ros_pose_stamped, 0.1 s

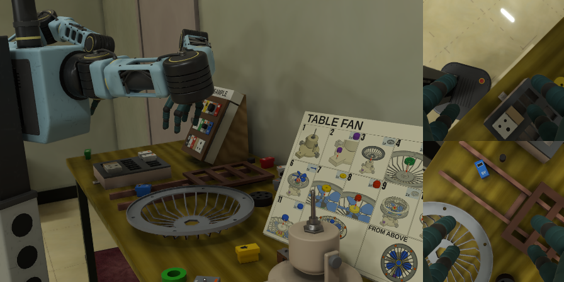R 299 -282 219, -3 26 -97, 99 12 0, 78, tips 19 -47 131, 19 47 131, -19 47 131, -19 -47 131. L 243 80 241, -12 46 -88, 97 26 0, 77, tips 19 47 131, 19 -46 131, -19 -47 131, -19 47 131. Base. Camera -727 -1148 481, 78 58 -23, 59 -81 -6
right_pose: {position: {x: 0.2994, y: -0.2825, z: 0.2186}, orientation: {x: -0.658, y: -0.742, z: -0.087, w: 0.098}}
right_gripper: {position: 0.0777}
right_thumb: {thumb_x: 0.0186, thumb_y: -0.0469, thumb_z: 0.1312}
right_index: {index_x: 0.0186, index_y: 0.0470, index_z: 0.1312}
right_middle: {middle_x: -0.0186, middle_y: 0.0467, middle_z: 0.1310}
right_ring: {ring_x: -0.0186, ring_y: -0.0469, ring_z: 0.1310}
left_pose: {position: {x: 0.2431, y: 0.0802, z: 0.2409}, orientation: {x: -0.591, y: -0.768, z: -0.150, w: 0.194}}
left_gripper: {position: 0.0770}
left_thumb: {thumb_x: 0.0190, thumb_y: 0.0468, thumb_z: 0.1307}
left_index: {index_x: 0.0186, index_y: -0.0465, index_z: 0.1312}
left_middle: {middle_x: -0.0186, middle_y: -0.0465, middle_z: 0.1311}
left_ring: {ring_x: -0.0186, ring_y: 0.0467, ring_z: 0.1314}
base: {forward: 0.0000, left: 0.0000, turn_left: 0.000}

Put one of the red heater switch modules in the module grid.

right_pose: {position: {x: 0.2990, y: -0.2819, z: 0.1915}, orientation: {x: -0.658, y: -0.742, z: -0.087, w: 0.097}}
right_gripper: {position: 0.0775}
right_thumb: {thumb_x: 0.0186, thumb_y: -0.0471, thumb_z: 0.1312}
right_index: {index_x: 0.0186, index_y: 0.0474, index_z: 0.1308}
right_middle: {middle_x: -0.0186, middle_y: 0.0465, middle_z: 0.1313}
right_ring: {ring_x: -0.0186, ring_y: -0.0463, ring_z: 0.1313}
left_pose: {position: {x: 0.2427, y: 0.0806, z: 0.2136}, orientation: {x: -0.591, y: -0.768, z: -0.150, w: 0.194}}
left_thumb: {thumb_x: 0.0190, thumb_y: 0.0470, thumb_z: 0.1306}
left_index: {index_x: 0.0186, index_y: -0.0466, index_z: 0.1308}
left_middle: {middle_x: -0.0186, middle_y: -0.0468, middle_z: 0.1311}
left_ring: {ring_x: -0.0186, ring_y: 0.0463, ring_z: 0.1311}
